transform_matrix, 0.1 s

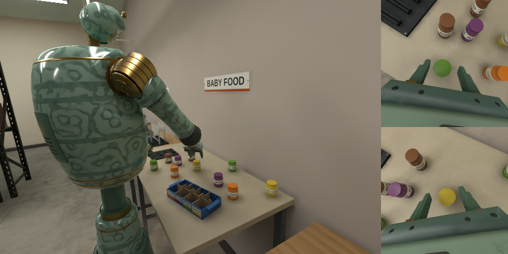R 547 6 957, 52 25 -82, 42 -91 -1, 64. L 372 246 952, 57 0 -82, 0 -100 0, 64. Base. Camera -264 -731 1388, 71 68 -21, 68 -73 -5
right matrix: 0.740 0.424 0.521 0.547 0.342 -0.905 0.251 0.006 0.579 -0.008 -0.816 0.957; gripper: 0.064
left matrix: 0.822 0.004 0.570 0.372 0.004 -1.000 0.000 0.246 0.570 0.002 -0.822 0.952; gripper: 0.064
base: 0.000 0.000 0.000

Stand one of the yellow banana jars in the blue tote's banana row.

right matrix: 0.738 0.432 0.519 0.547 0.349 -0.902 0.256 0.006 0.578 -0.008 -0.816 0.949
left matrix: 0.822 0.003 0.570 0.373 0.004 -1.000 0.001 0.246 0.570 0.002 -0.822 0.953
base: 0.000 0.000 0.001
